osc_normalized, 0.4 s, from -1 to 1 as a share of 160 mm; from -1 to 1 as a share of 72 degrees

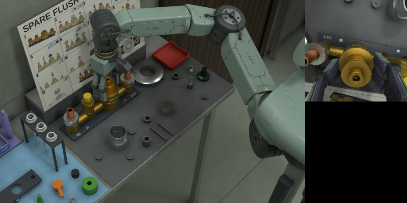R 720 157 87, 0 0 -100, -21 98 0, 65. Camera -95 815 1246, 45 -47 -76, -70 -72 4

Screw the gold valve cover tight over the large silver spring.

[-0.001, -0.001, 0.004, -0.001, 0.000, -0.714, 0.05]
